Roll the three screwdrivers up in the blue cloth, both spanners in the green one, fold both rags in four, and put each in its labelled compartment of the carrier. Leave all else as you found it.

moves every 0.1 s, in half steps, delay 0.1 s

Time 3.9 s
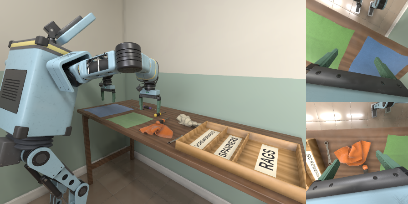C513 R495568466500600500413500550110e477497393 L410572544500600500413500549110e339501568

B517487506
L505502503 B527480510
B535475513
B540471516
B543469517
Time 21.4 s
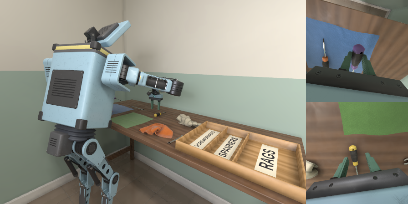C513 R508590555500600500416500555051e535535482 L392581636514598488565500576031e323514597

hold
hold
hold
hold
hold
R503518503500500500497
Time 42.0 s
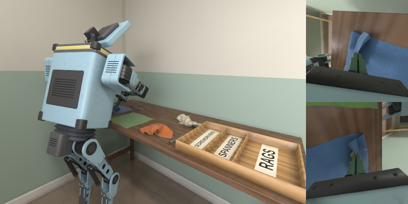C513 R415594583455579458448439440002e477549538 L379594616460579453552561560002e342523598

R500500500500500500500
hold
hold
L499500502499500502500
hold
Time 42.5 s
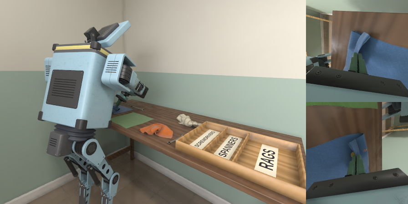C513 R415595583455579458448438440002e477549538 L379594616460579454552561560002e343524598

hold
hold
R505500505499502504500 L505502503496500499500
R510502511497502505500 L510504509494498500500
R512506511497502505500 L513504512493498502500
R510504511497502505500 L512504509493498502500
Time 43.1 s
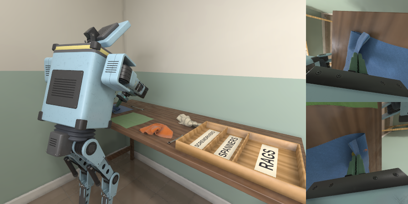C513 R416595584453577458449437442002e476549538 L380595617460578451551563559002e346525598

R510506511497502505500 L510506509493496502500
R508506510497502505500 L508506508493496502500
R508508508498502506500 L508510508494498500500
R508510508498502506500 L506512508494498500500
R508512508497502505500 L506514508493496502500
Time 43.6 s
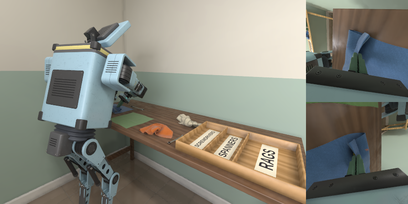C513 R419596587448573456452432444002e474549539 L383596620460574445548567556002e356530596

R506514508497502505500 L505514505493496504500
R505512505497502505500 L501512502493498504500e564530469
R503508503497502505500 L501506502496498501500e560526470
L503498503e534516480
hold
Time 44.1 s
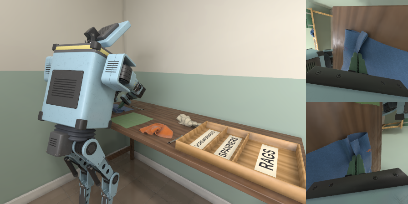C513 R420599589443569455455428447002e471549540 L384599621461570440546572553002e371538589

hold
L500502500
hold
hold
hold
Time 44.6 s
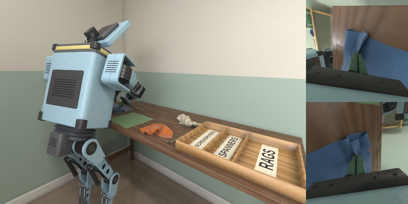C513 R420599589443569455455428447002e470549540 L384599621461570440546571553002e373539588

hold
R500500500502500499510 L499500502502500499510e477480517
R500500500503500497513 L499500502505500497513e455462530
R499500502503500497500 L499498502505500495500
R499500502505500497507 L502498501503500495507
R501496502505500495500 L502496501503500495500
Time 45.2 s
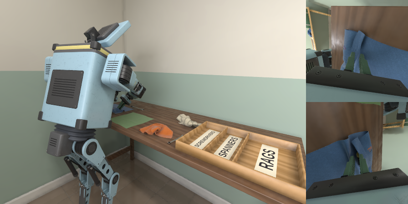C513 R420599589444571456453430446015e471549539 L384599621462572442547569555015e366534592

R503496503506500493500 L503496503505500495500
R507490506511498488500 L504492507515502489500
R510484511520498480500 L510484511523502483500
R511474515523498477500e531474502 L513474514525502482500
R513472514521498476505e526468505 L515472514525502482505
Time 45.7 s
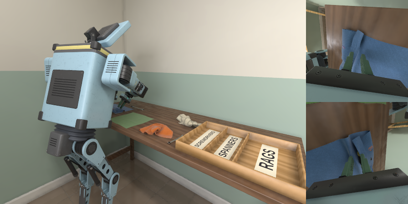C513 R422597591452580464447441439022e476548539 L385597623468581451553558562022e355524597

R513468514521498476500 L514468516527502482500
R511468513520498478505 L511466513527502482507
R509466513520498478500 L510466511527502484500
R510466511522500479504 L508466510527502484505e453450498
R506474508522500479500 L506472508527502484500e452454494
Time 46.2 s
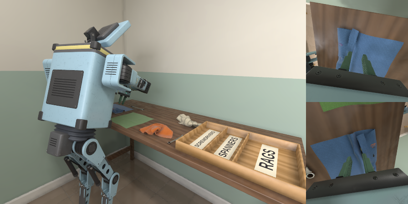C513 R425589594472594481438467429032e482540540 L389588626481595474562532572031e340510598

R505482503520498480500 L505482503524502486500e456468493
R501488502512498487500 L503490503515502489500
hold
hold
hold
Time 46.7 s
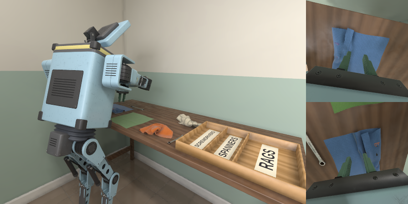C513 R426584595486599494435486425036e484535541 L389584627491599491565512575036e332502597

R525512523502500494497 L519512530503500497497
R549524544504500491495 L536526559506500493495
R555530550505500489500 L541534566506498493500
R548530546505500487497 L536532559508498494497
R538530537505500487500 L531532547508500492500e541528500
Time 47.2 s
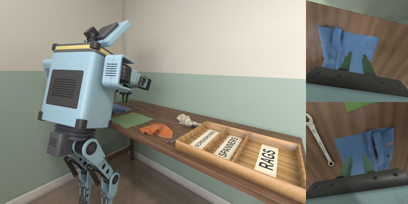C513 R434588603491600496435491425031e483535541 L396588637495600494565508575031e339508598

R532532529505498487500 L527534540508500492500
R528538526 L522538533
R525542523 L520540528502500499500
R519538515 L515540521
R510532511 L509534515
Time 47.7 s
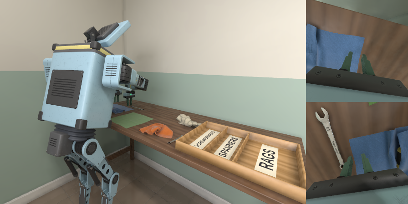C513 R443598611500600499435499424028e477537543 L403598648500600499565501576028e351518598

R505526505 L504524507
R501518502 L501518502
R500514500 L500514500
R500512500 L498512499
R500510500 L498512499
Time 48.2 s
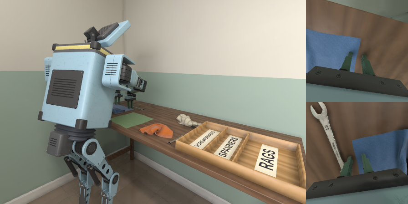C513 R445604613500600500435499424028e474539543 L404604650500600499565500576028e355524596

R500510500 L500514500
hold
hold
R500508500 L498510499
R500504500500500500494 L498504499500500500493
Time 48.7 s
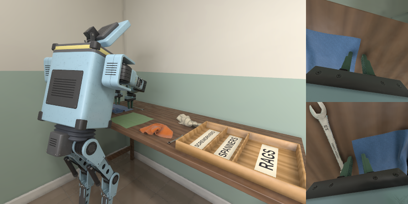C513 R444605613499600500435499424027e474539543 L404604650500600499565500576028e356524596

L500504500
hold
hold
R502504501501502498493 L500504500500500500493
hold
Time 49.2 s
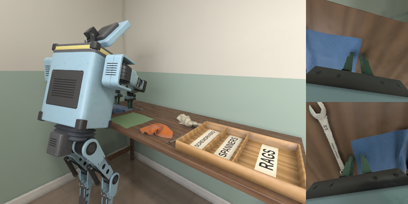C513 R444605613499600500435499424022e475540543 L404604650500600499565501576021e355524596

R500504500500500500497
hold
R500504500500500500496 L500504500500500500494
hold
hold
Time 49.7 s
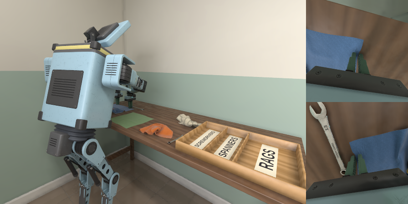C513 R444605613500600500435500424009e475539542 L404604650500600500565501576008e355524596

hold
R500504500500500500497 L498504499500500500497
hold
R500506500498500499497
hold
R500504500500500500497
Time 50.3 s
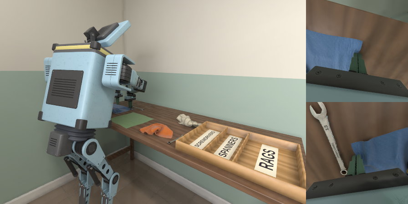C513 R444604613500600500435500424002e474539543 L404604650500600500565500576000e355524597

hold
hold
hold
hold
hold
hold
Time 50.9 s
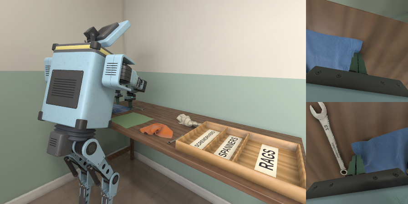C513 R444604613500600500435500424001e475539543 L404604650500600500565500576000e355524597

hold
hold
hold
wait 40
R497488495e514488502 L495486497501500498500
R494470492502500499500e523482500 L491470494503500497500e466462510
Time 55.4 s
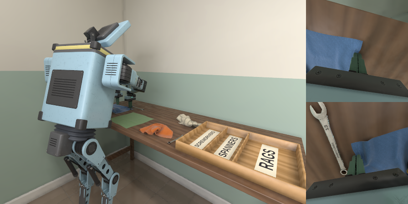C513 R444604613500600500435500424001e475539543 L404603650500600500565500576000e355524597

R492462492503500497500 L491462494
R494468492503500497500 L496468491503500497500
R495482495503500497500 L498482493503500497500
R499488498 L499486498503500497500
R501494498502500499500
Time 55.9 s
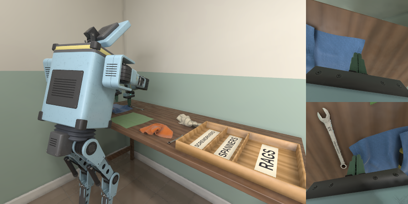C513 R443597611503600503435504424001e479536542 L403596648503600503565496576000e347515598

hold
L500500500
hold
hold
L504510499499500502512
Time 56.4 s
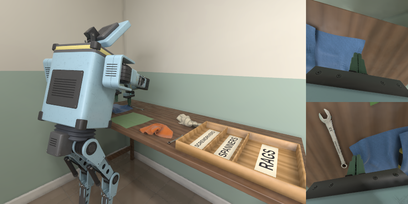C513 R443596611503600504435505424001e480535542 L402595648504600503565495576000e346515598

L509518498497500503524
L511522497497500503500
L509520498497500503522
L505518497497500503500
L502516499497500503500
